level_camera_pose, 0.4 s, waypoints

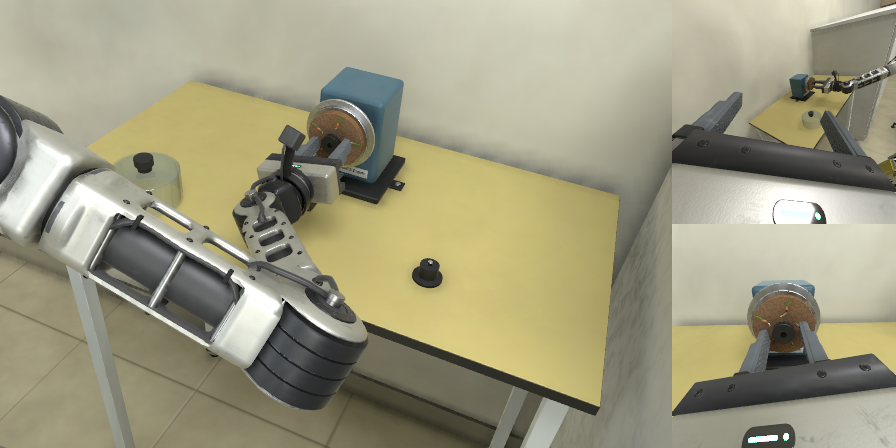R 22 472 793, 40 0 92, 90 -21 -39, 42. L -645 216 756, 95 7 32, 26 43 -86, 110. Camera 1436, 4 61 79, 100 -7 0
R506618448540500592590479461042 L339554439595507532526543414110

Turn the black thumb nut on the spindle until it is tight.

R505618448540500592590479461002 L339554439594507532526543414110
